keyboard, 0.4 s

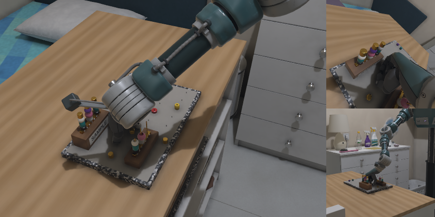R -114 559 517, -15 99 -1, -6 0 100, 3, tips 18 33 106, 19 58 108, 7 43 70, -10 41 62, -21 40 56. Base. Camera 571, -1 68 73, 100 1 0

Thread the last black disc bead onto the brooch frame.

> d4 r29 s1 q10 x3
